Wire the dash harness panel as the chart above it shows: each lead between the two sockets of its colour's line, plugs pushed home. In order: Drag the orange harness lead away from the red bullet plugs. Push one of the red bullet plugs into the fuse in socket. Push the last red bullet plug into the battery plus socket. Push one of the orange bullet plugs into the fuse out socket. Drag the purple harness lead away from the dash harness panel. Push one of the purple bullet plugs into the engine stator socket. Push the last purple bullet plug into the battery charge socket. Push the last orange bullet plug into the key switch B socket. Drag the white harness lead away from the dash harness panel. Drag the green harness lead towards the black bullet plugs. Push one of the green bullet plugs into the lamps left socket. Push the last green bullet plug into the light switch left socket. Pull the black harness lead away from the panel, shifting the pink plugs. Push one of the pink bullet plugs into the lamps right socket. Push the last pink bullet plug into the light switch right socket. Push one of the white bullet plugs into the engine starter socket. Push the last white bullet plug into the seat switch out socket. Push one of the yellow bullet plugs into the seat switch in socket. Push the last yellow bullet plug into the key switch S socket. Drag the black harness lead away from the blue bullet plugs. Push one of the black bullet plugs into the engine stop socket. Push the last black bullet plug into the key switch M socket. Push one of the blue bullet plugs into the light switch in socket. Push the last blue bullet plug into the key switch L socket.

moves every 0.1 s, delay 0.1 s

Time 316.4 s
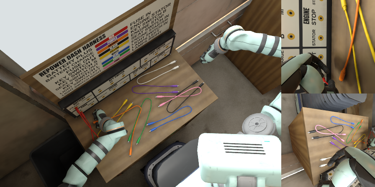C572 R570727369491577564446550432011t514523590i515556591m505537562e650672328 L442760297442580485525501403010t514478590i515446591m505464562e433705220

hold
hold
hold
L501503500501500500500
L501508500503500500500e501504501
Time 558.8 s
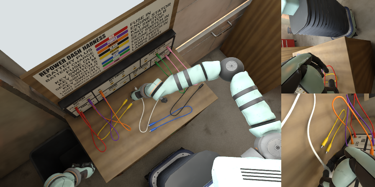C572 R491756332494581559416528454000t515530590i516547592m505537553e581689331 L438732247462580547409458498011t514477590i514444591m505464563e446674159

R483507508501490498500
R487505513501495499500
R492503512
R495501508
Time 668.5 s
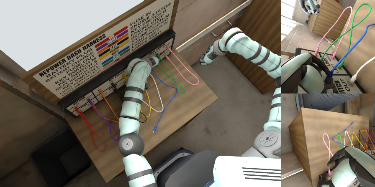C572 R569727367491576564446550433011t514523590i515556592m506536562e644704326 L506738359478593530420500440001t514471590i515452592m506462553e488697262

Lt502488494i503513491
Lt501487493i501514490
Lt501485492i501515489
Lt502485492i503516489
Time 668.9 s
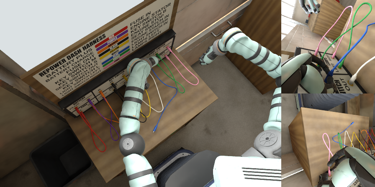C572 R569727367491576564446550433011t514523590i515556592m506536562e643704326 L506739360478593530420500440001t515471589i516453592m506462553e489697262

hold
Li503516488
L498498497
L500498495
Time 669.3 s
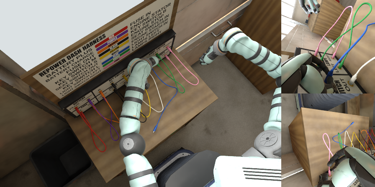C572 R569727367491576564446550433011t514523590i515556592m506536562e643704326 L506739360478593530420500440001t515471589i516453592m506462553e489697262

L502498493t502486493i503514490
L503498493t501489495i502512492
L502498494t500493497i501509495
Lt500494497i501508495
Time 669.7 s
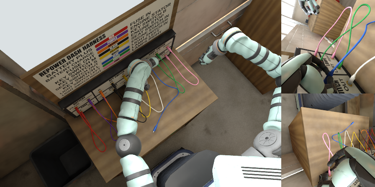C572 R568727367491576564446550433011t514523590i515556592m506536562e644704326 L506739359478593530420500439000t515471590i516453591m506462553e486697261

hold
hold
hold
hold
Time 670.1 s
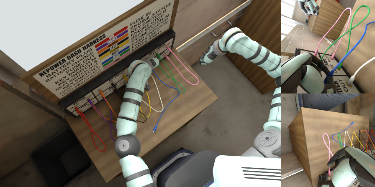C572 R569727367491576564446550433011t514523590i515556592m506536562e644704326 L506739358478593530420500439001t515471590i515453592m506462553e485697260

hold
L501497497
hold
hold
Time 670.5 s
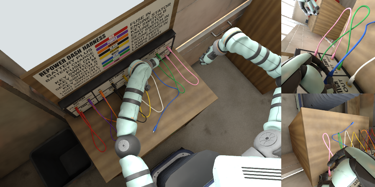C572 R569727367491576564446550433011t514523590i515556592m506536562e644704326 L507738358478593530420500439001t515471590i515453592m506462553e485697260

hold
L499498498501498501500
L498499499502496501500
L498498500
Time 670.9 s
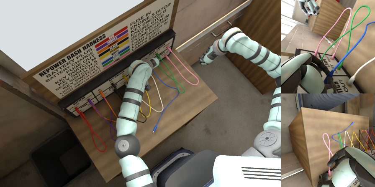C572 R569727367491576564446550433011t514523590i515556592m506536562e644704326 L507738358477593530421500438001t515471590i515453591m506462553e485697260

L498498500
L498498500
L498498500
L498498500
